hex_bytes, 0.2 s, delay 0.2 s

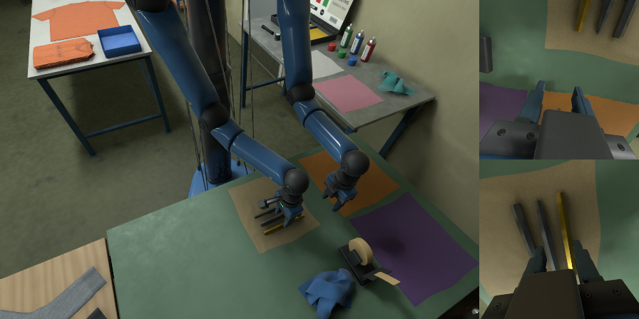R 168 808 391, 0 100 0, 43 0 -91, 46. L 339 778 436, 0 100 0, -43 0 90, 46. Base. Camera 1007, 1 78 63, 100 -2 0

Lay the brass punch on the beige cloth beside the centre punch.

8097D98037F680380102C80080080080080080082C800800800
